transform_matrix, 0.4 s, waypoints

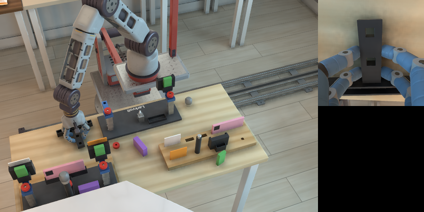R 623 -402 24, -1 0 -100, 6 -100 0, 24, tips 18 -20 146, 18 20 146, -18 20 146, -18 -20 146. Base. Camera 1684 -419 1311, -63 23 -74, 35 94 0
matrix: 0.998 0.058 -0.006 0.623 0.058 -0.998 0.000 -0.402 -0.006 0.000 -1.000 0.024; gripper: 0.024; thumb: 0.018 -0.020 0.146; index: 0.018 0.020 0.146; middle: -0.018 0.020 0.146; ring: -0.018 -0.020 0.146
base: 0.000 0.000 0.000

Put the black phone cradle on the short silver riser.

matrix: 0.999 0.049 -0.006 0.623 0.049 -0.999 -0.001 -0.390 -0.006 0.000 -1.000 0.104; gripper: 0.009; thumb: 0.018 -0.006 0.141; index: 0.018 -0.001 0.137; middle: -0.018 -0.002 0.137; ring: -0.018 0.003 0.137
